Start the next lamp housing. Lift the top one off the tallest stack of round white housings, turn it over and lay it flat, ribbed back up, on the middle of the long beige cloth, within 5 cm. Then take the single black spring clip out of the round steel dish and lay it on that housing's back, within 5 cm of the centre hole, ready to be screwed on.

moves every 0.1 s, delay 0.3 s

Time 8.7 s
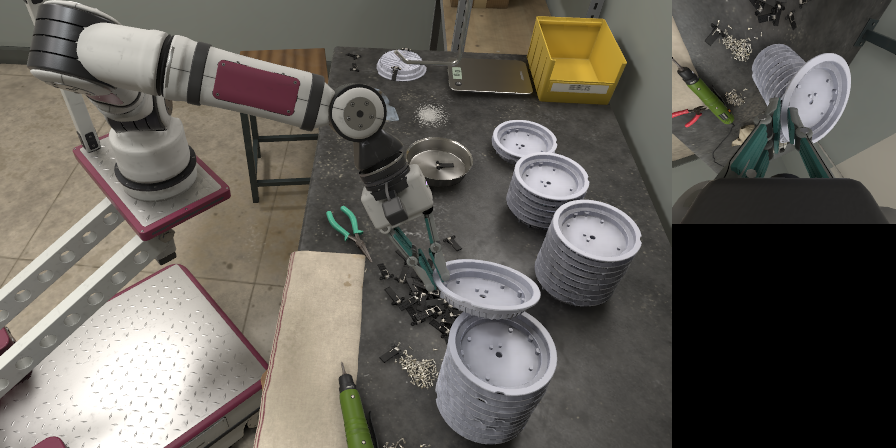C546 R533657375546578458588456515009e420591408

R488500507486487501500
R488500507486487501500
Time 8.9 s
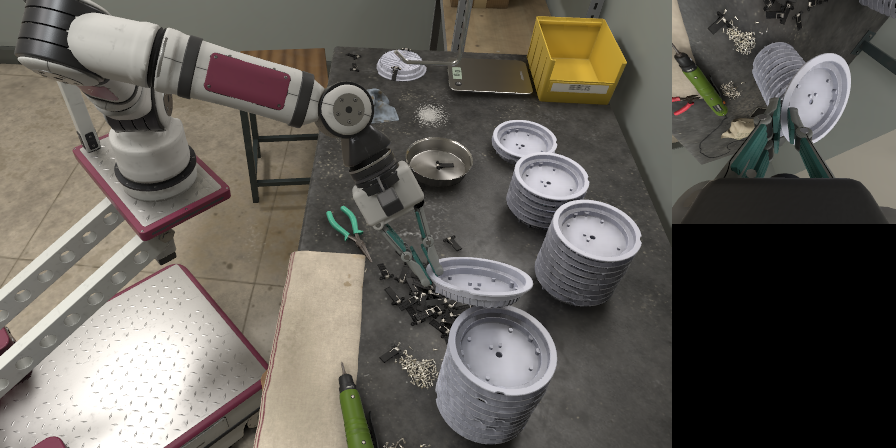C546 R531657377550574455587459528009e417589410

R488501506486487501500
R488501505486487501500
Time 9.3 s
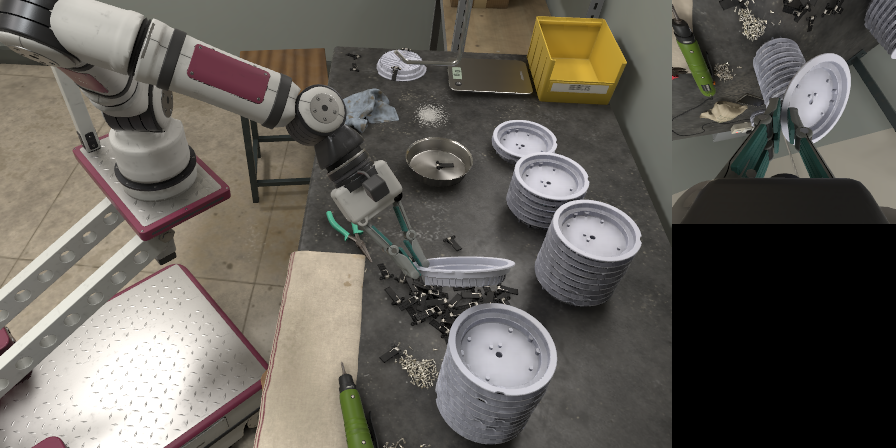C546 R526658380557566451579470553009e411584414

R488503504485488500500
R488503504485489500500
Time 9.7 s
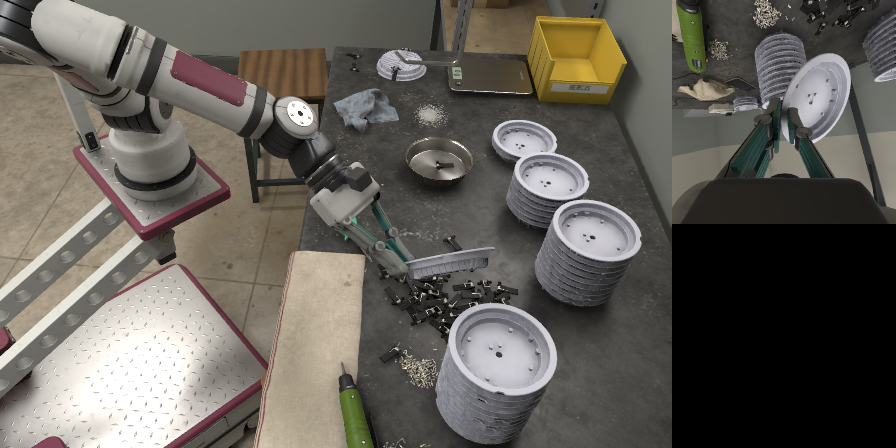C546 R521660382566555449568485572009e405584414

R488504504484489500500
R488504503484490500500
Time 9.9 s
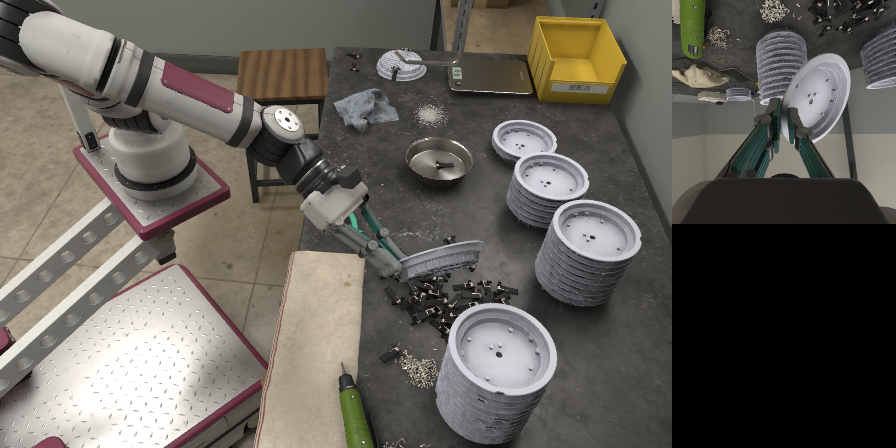C546 R519660383569551449563491577009e401586412

R488504503484490500500
R488504503484490500500
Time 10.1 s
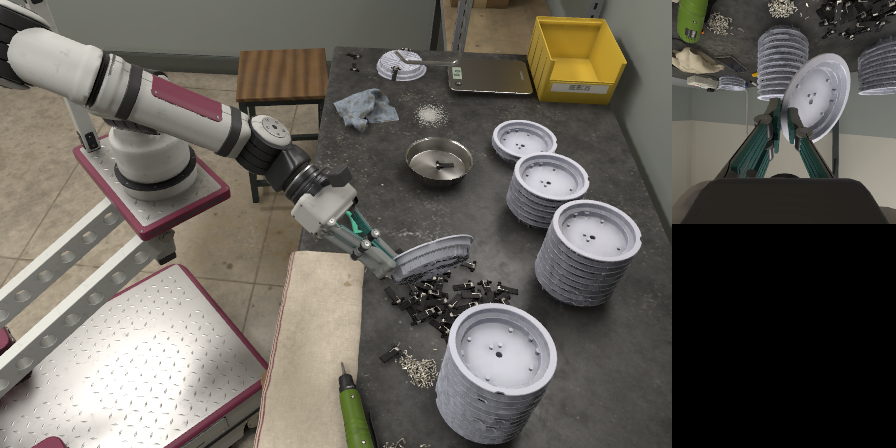C546 R516662384574544449555503583009e397589409

R488505502484490500500
R489505502484490500500
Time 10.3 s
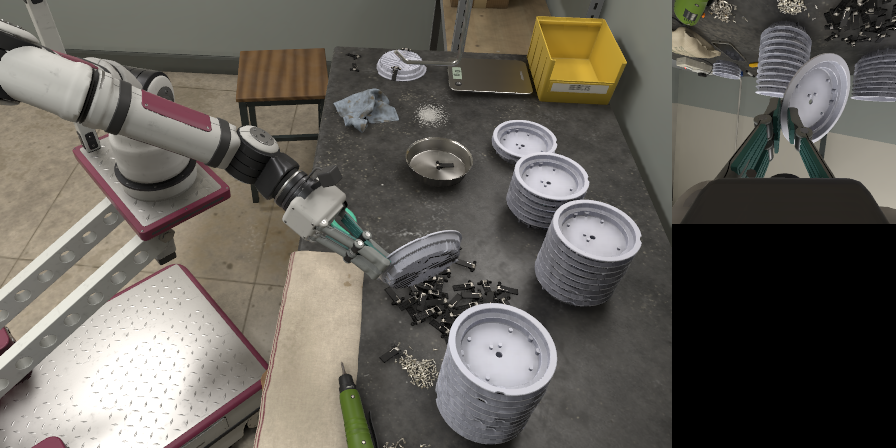C546 R514663384578538450549514586009e393593406

R488505502483491500500
R489504502483491501500
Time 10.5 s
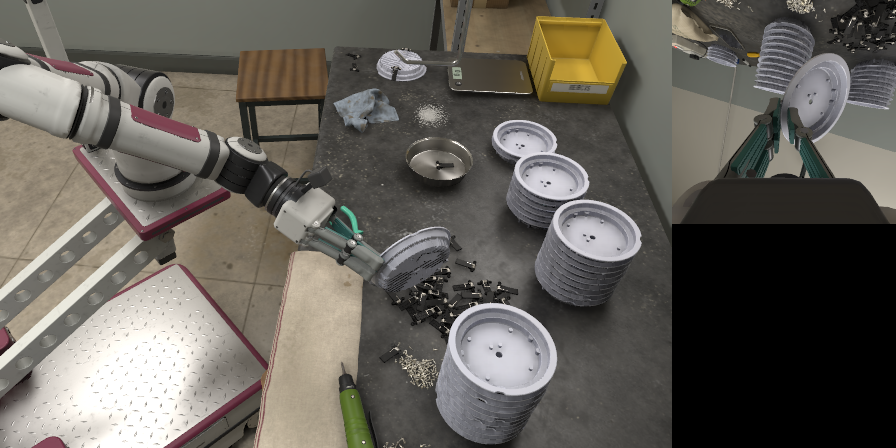C546 R512664385582532452542524587009e389597403

R489505502483491501500
R489505502483491501500
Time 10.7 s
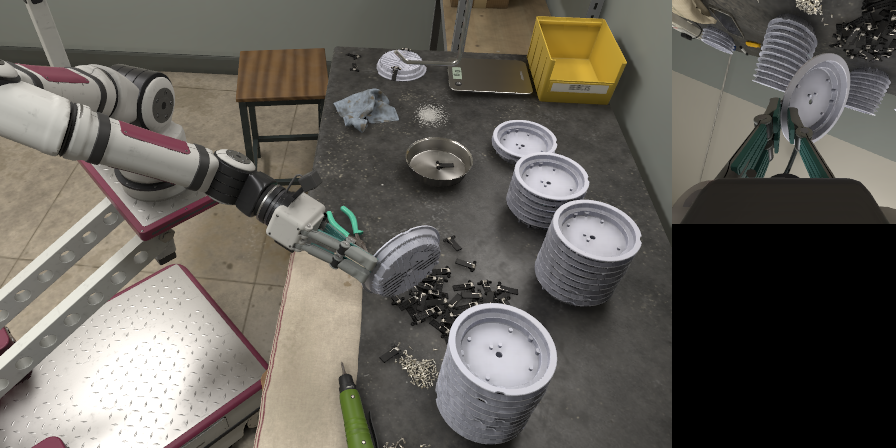C546 R509665385585526455535535587009e385602401

R489505502483492501500e485516496
R489505501483492501500e485515497
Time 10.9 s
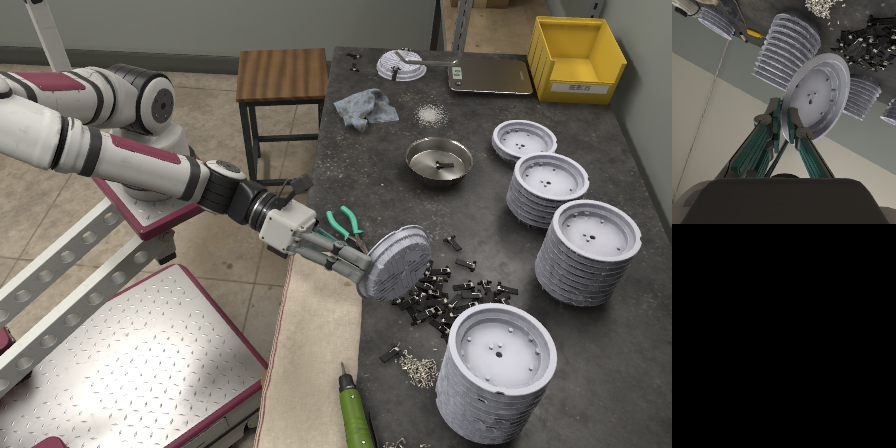C546 R507666386588521457529547583009e381605399

R489506501483492501500e484515497
R489505501483492502500
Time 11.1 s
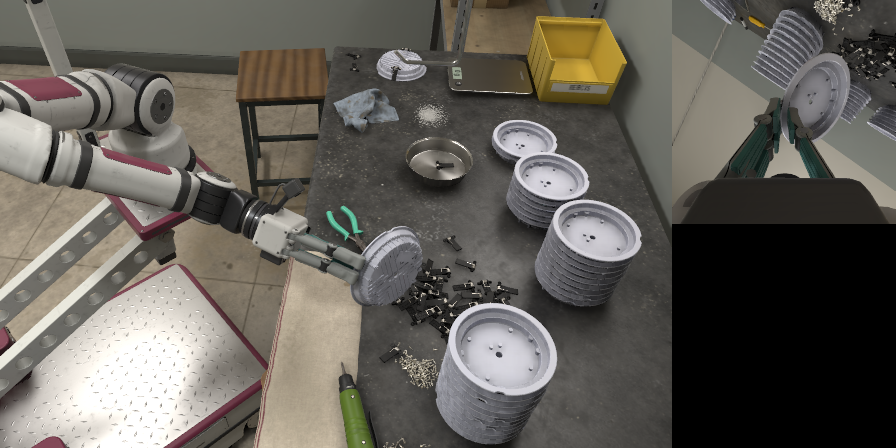C546 R505668386590516461524558578009e378609398

R490505501483492502500
R490505501483492502500
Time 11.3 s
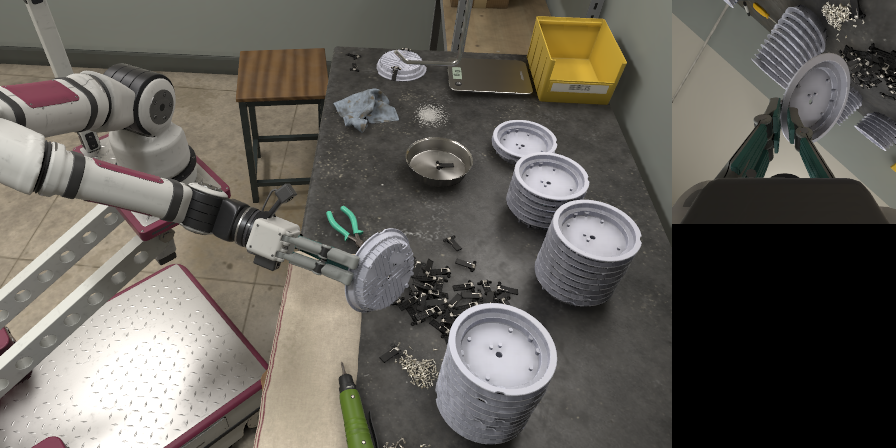C546 R503669387593512464519568571009e375612397

R490505501483492502500
R491505501483493502500
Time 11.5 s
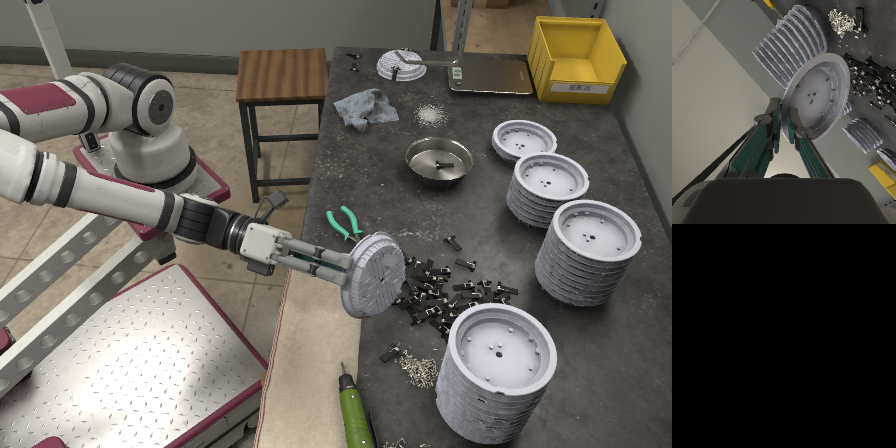C546 R500670387594509468514577563009e371615397

R491505500482493503500
R491504501482493503500e490505503
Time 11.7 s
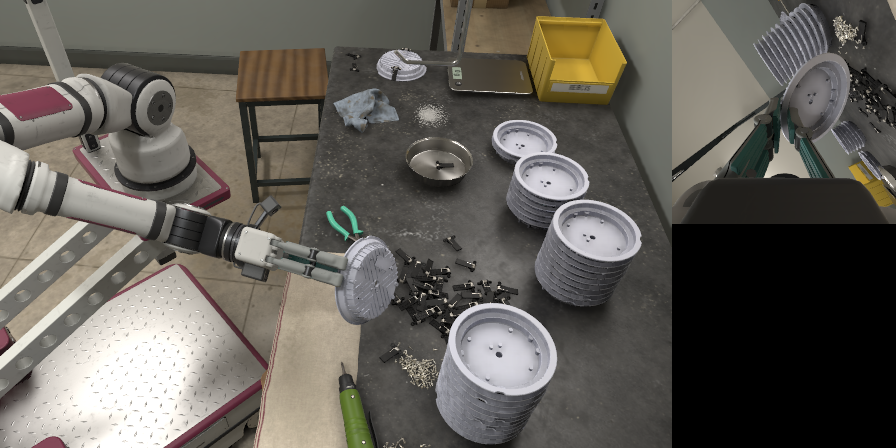C546 R499672387596507472510583556009e368618397

R491505500483493503500e491504503
R492505500483493503500
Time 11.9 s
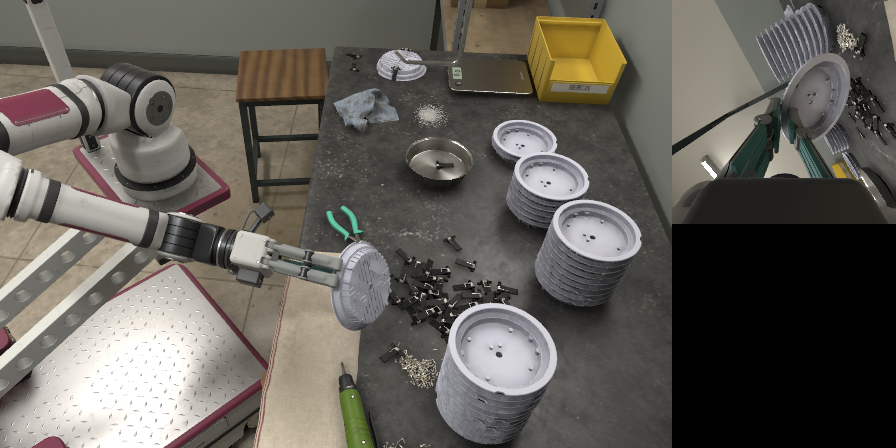C546 R497673387597505477505591542009e365621397

R492505501483493504500
R493506501486495503500
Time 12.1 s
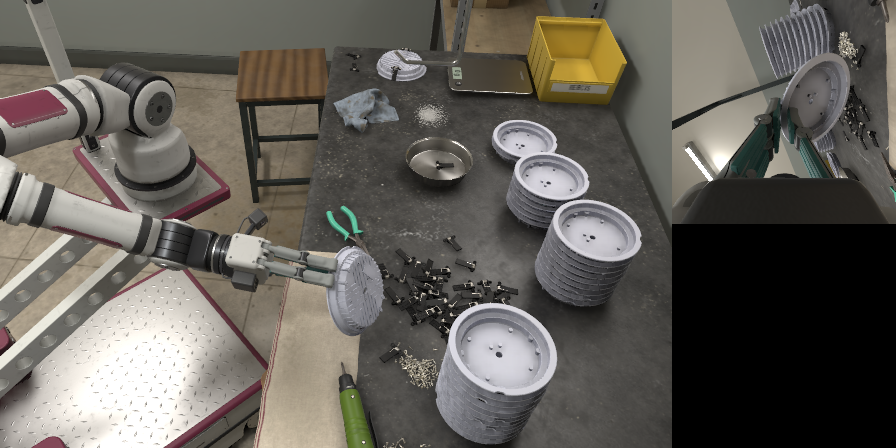C546 R495674387598505482501596529009e363622398

R494508500489496502500
R494511500493497502500
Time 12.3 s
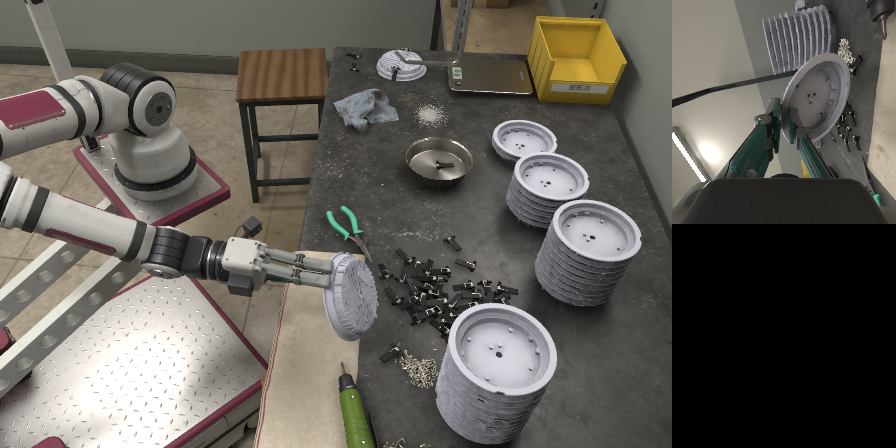C546 R493676388599505486497599516009e361623398

R494512500496498501500
R495510501
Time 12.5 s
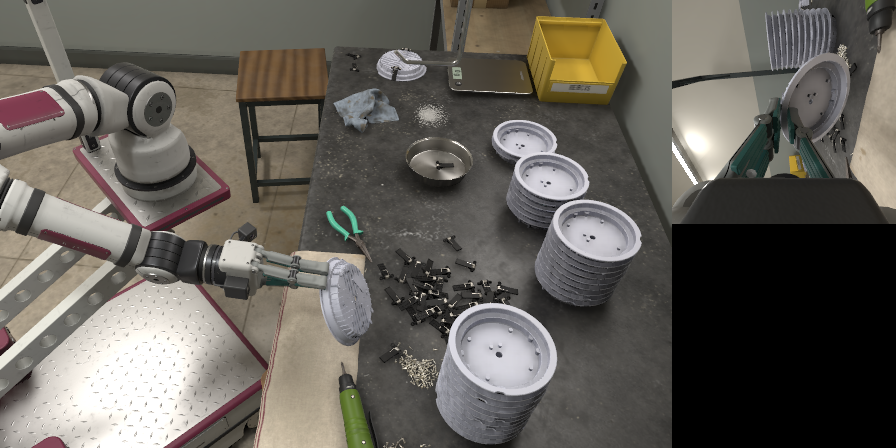C546 R492677388599506488495600508009e359624399

R495508501
R496504500
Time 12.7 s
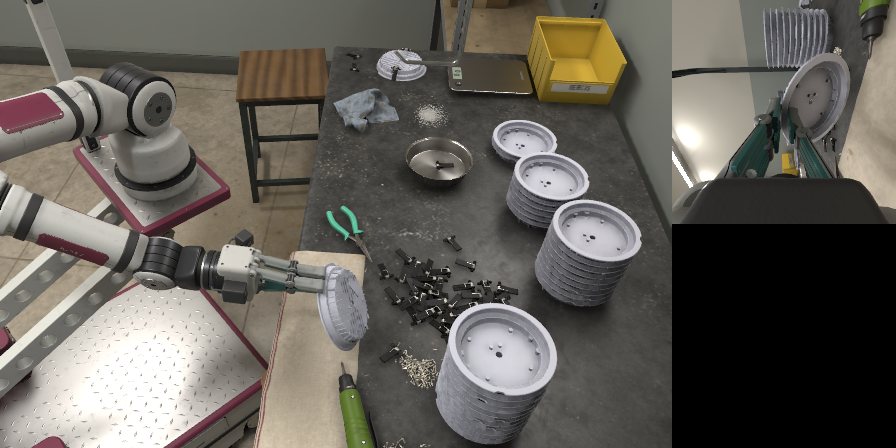C546 R491680388599507491493600501009e358625398

R497501500
hold
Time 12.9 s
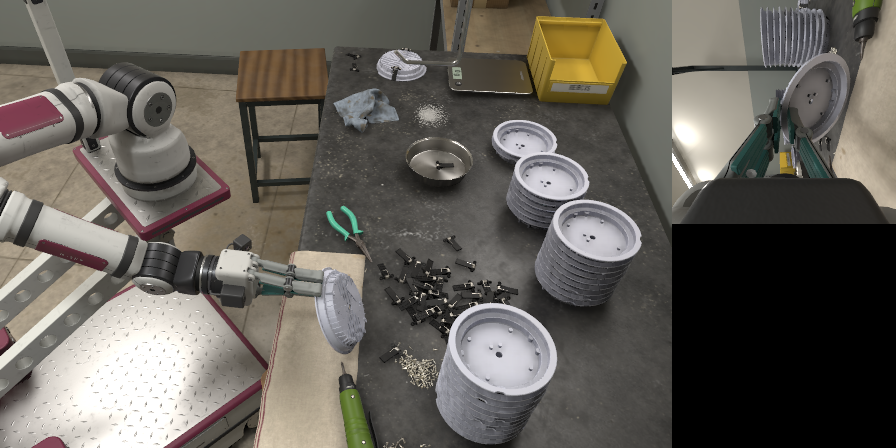C546 R490683388599507491493600500009e358628398

hold
hold
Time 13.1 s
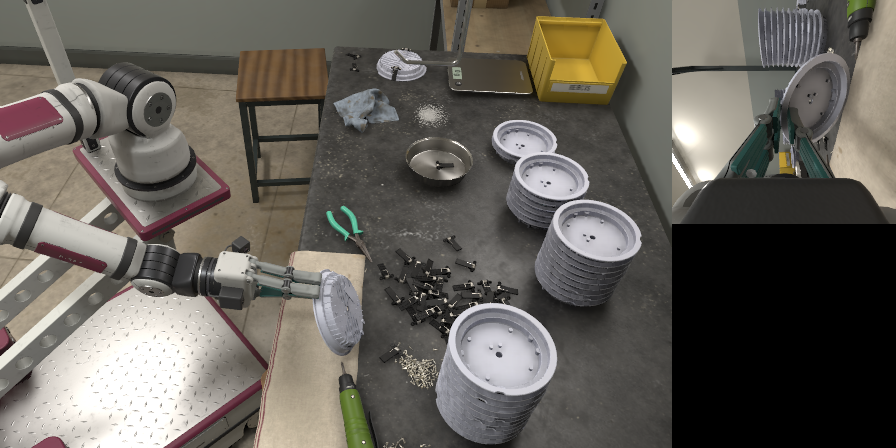C546 R489684388599507491493600500009e357629398

R499499500500500500513
hold
hold
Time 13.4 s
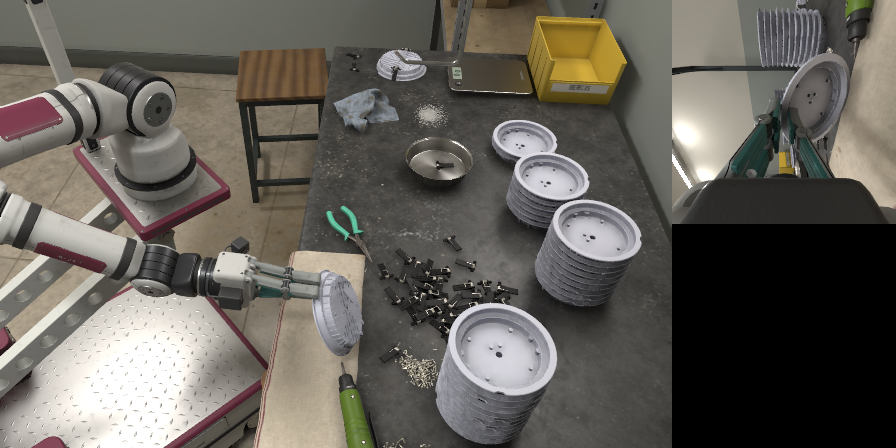C546 R489684388599507491493600501009e357629398

hold
R499499500500500501508
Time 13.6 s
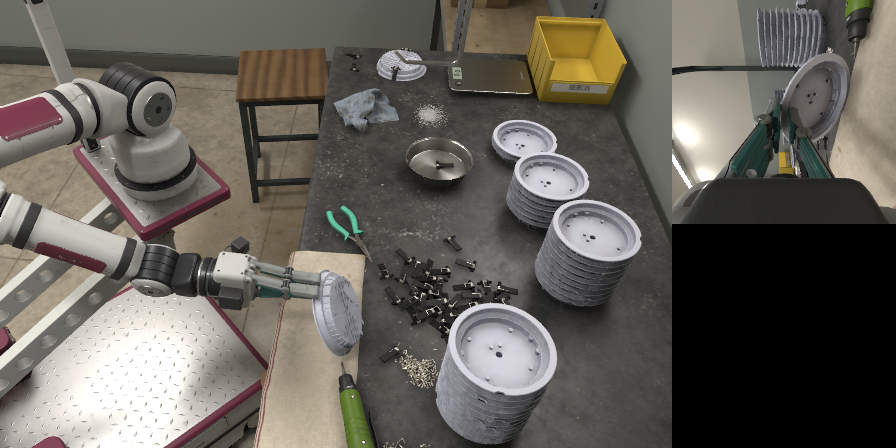C546 R489684388599507491493600501009e357629398

R498500500500500504500
R496501500501500508500
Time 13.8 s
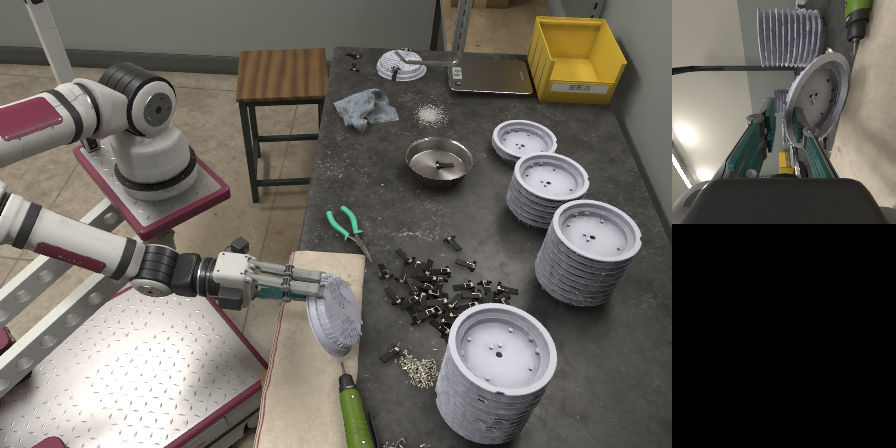C546 R489684388599507491493600500022e357629398

R493504500502500513500
R490507501502500517522
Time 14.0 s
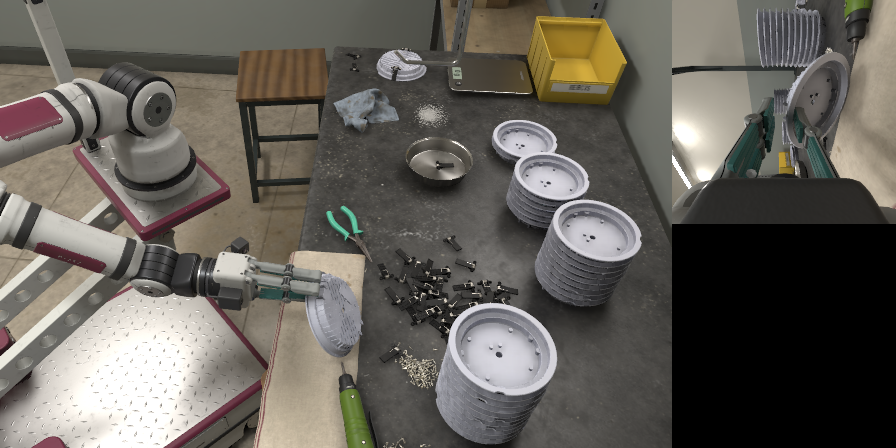C546 R489684388599508491492600501029e357629398

R489509501501500518500e515457514
R490512501501500519530e519461513
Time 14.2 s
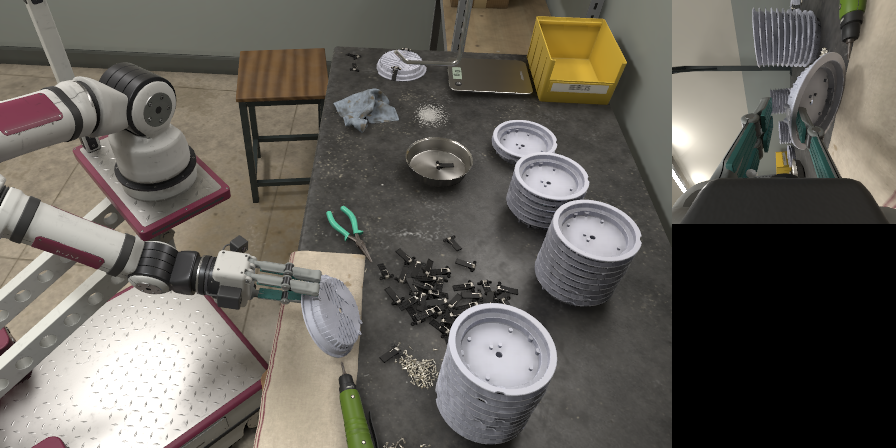C546 R488685388599513491487599501030e357625399

R493514501502500519500e520468510
R495514500502501519500e521474507
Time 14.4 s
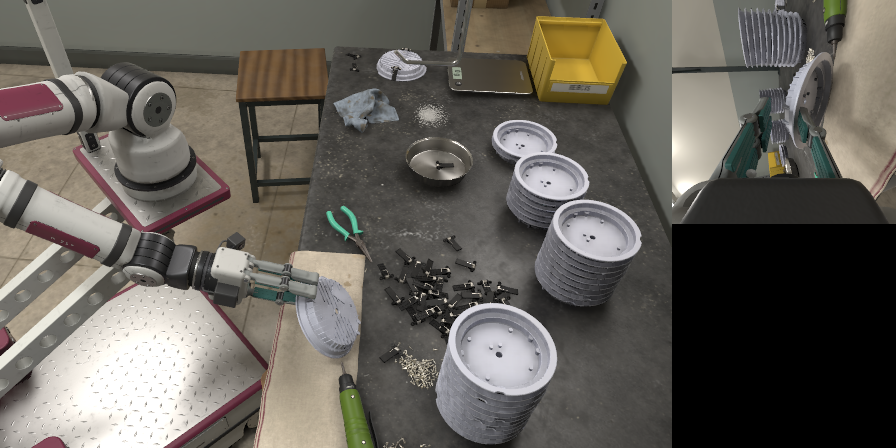C546 R486687388596525492475597502041e359617402

R496515500502501519500e524477505
R497515500502500519510e525481503
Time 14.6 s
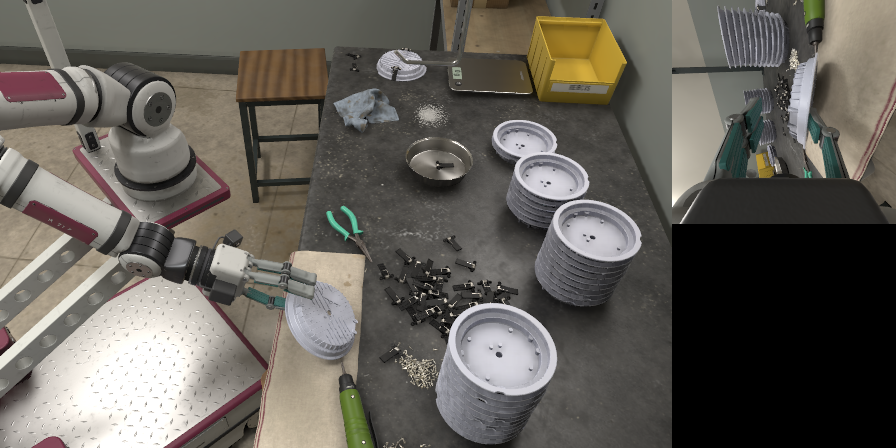C546 R484690388592539492461592503063e363608405

R497515500501500519500e524486501
R497514500501500517505e521491500
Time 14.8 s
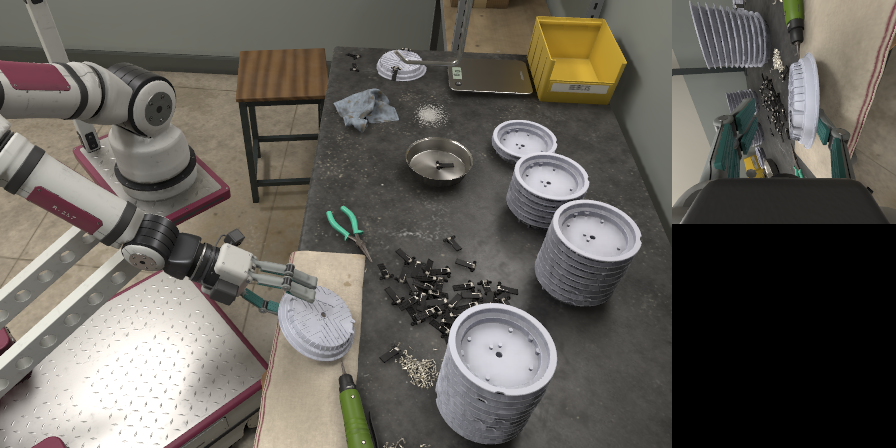C546 R483693388586551492449586505071e367603406

R496513501501500514500
R494510499501500509500
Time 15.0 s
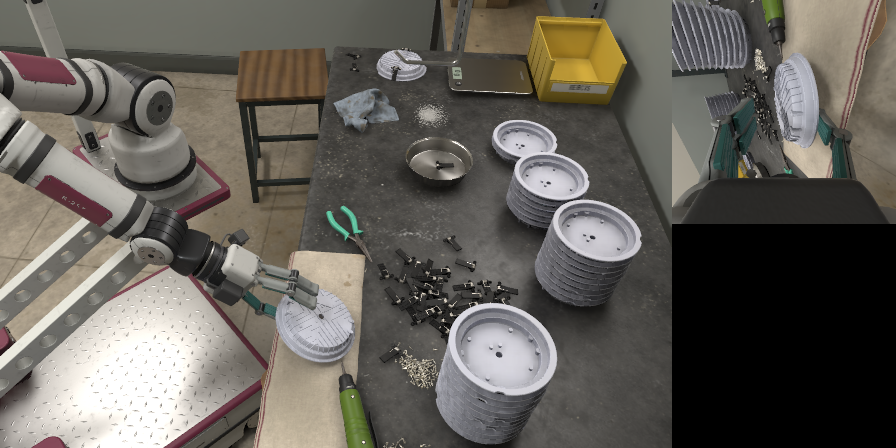C546 R482696389580560493440580506074e373599407

R493508501501500505500
R491507501
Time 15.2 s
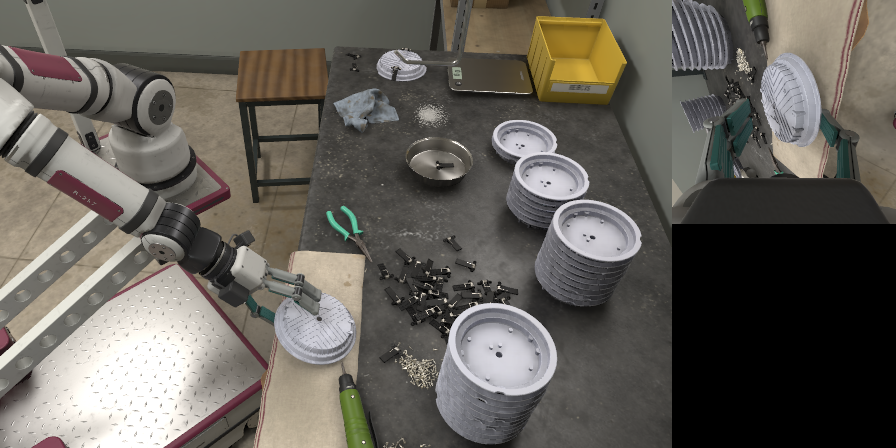C546 R482700389571571494430571506084e377597407

R491506501
R489505501
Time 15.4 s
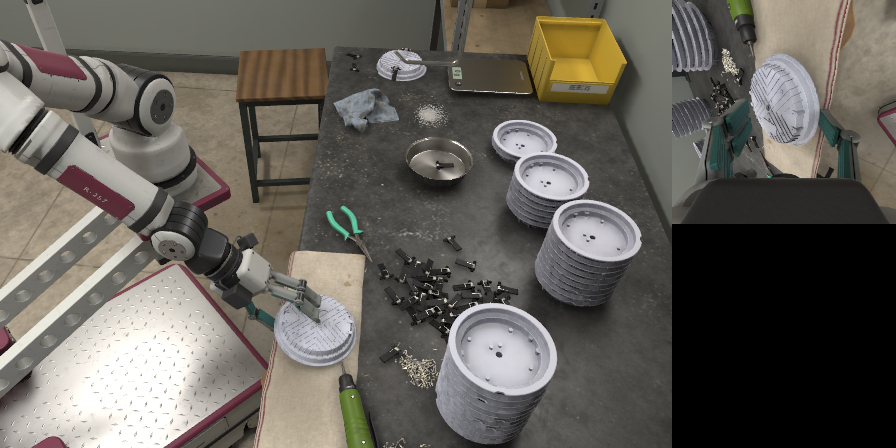C546 R481703388564577494423564507085e379596406

R487502501
R487499501
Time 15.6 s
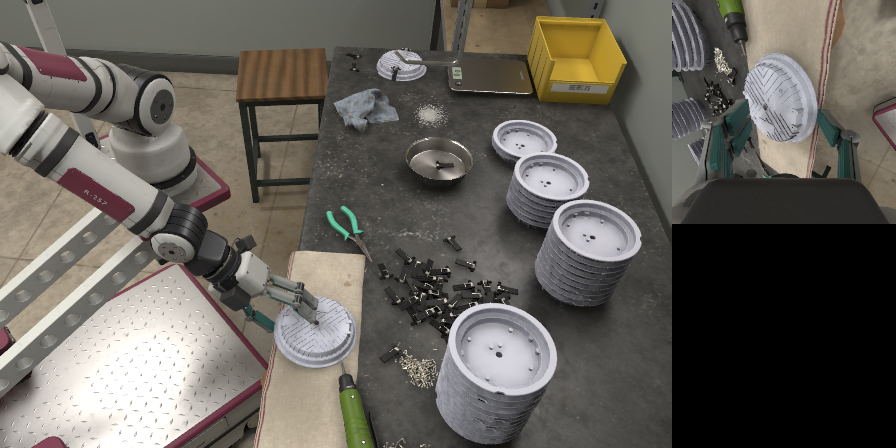C546 R479705389562579495422562507085e380596406

R489498501
R494499501
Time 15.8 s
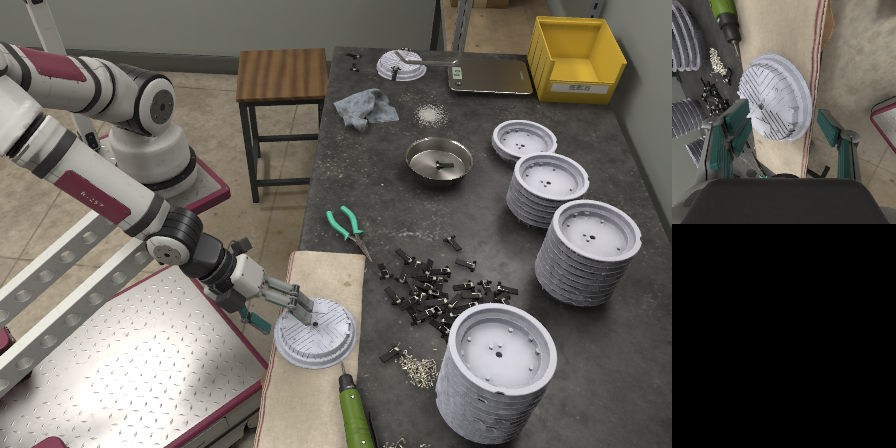C546 R477707389562579495422562507085e379596407

R497499500
hold
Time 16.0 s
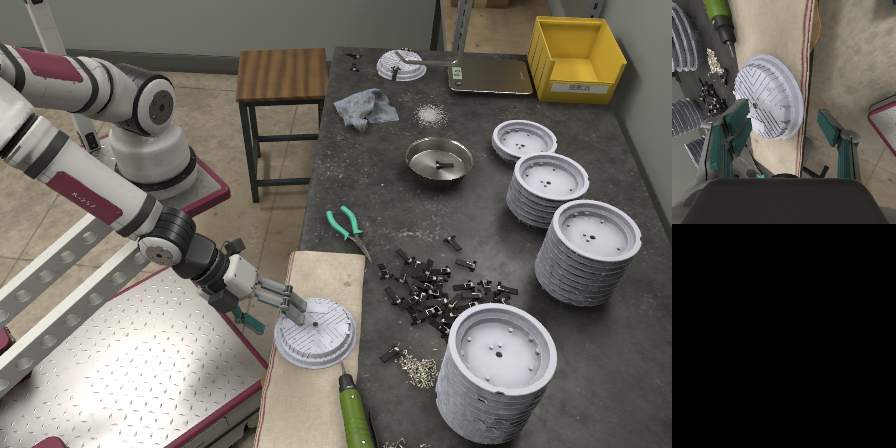C546 R474707389562578494422562507085e376597407

hold
R501493500
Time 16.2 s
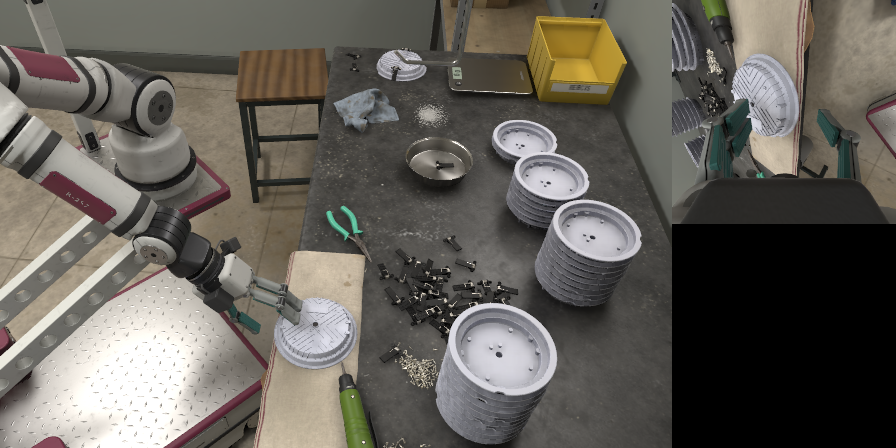C546 R473707389562578495422562507085e374597408

R503486501500499501500
R507475502499498501500e485504502
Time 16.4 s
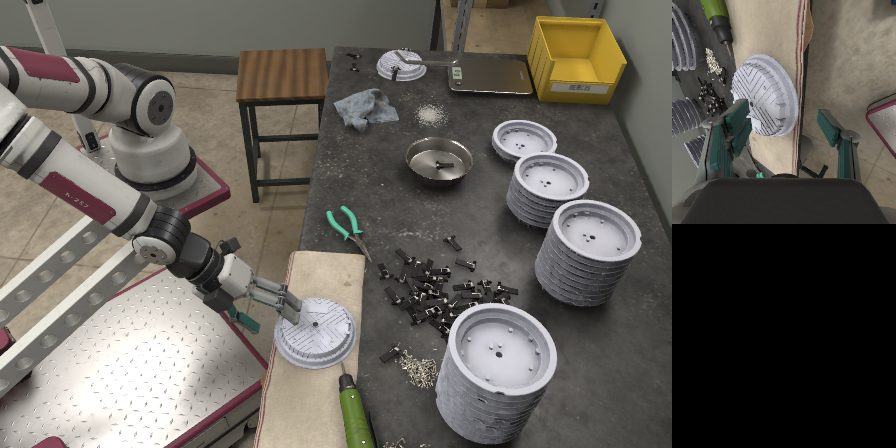C546 R473707389562578495422562507085e374597408

R512467503499497501500e486503503
R517460506500496502500e493500504
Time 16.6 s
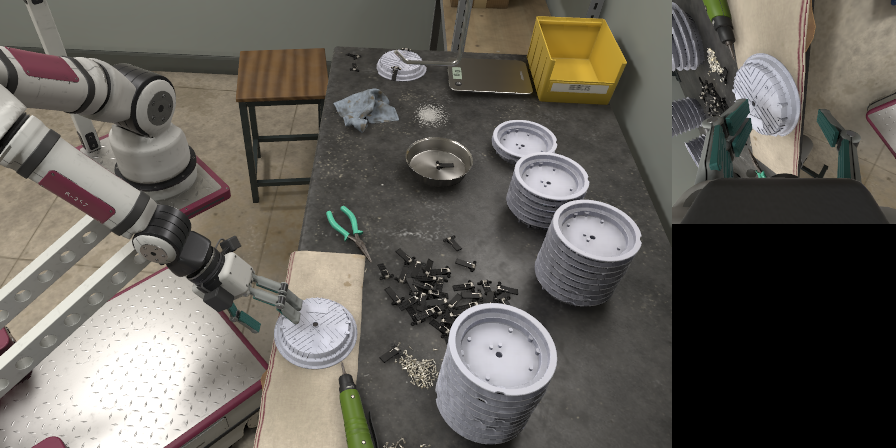C546 R473705389562579495422562507085e373598408

R522457511500495503468e501497503
R527458516499493504500e511493500
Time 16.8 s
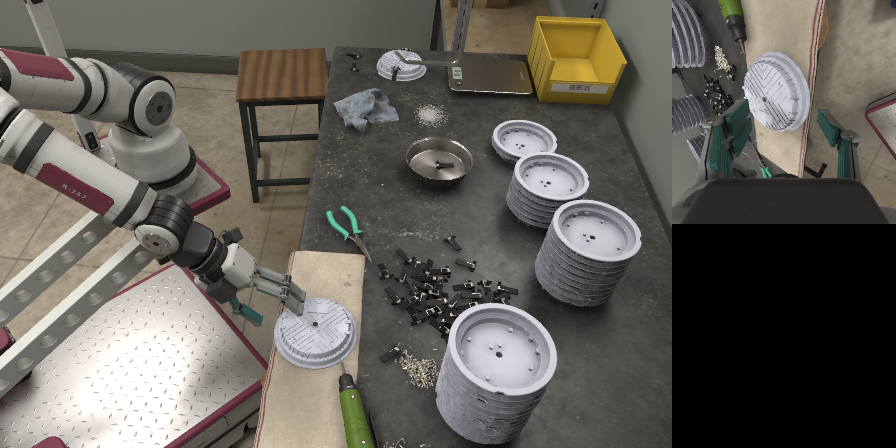C546 R475699390561579495421561505085e370598408

R530464522498491505500e521491498
R532473527498489505500
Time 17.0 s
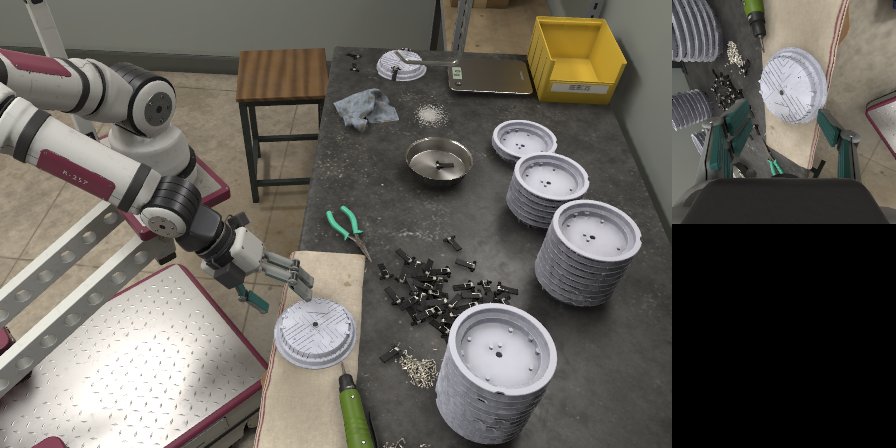C546 R479691391559581497420559503085e368598409

R534481531498488506500
R535489535498488507500
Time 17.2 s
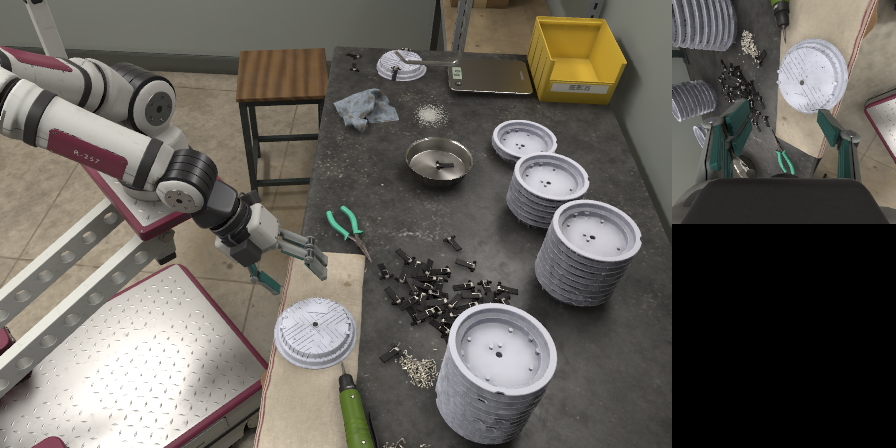C546 R484684394557582499418557499085e371596410

R535495538498487507500
R533501539498487507500e548498493
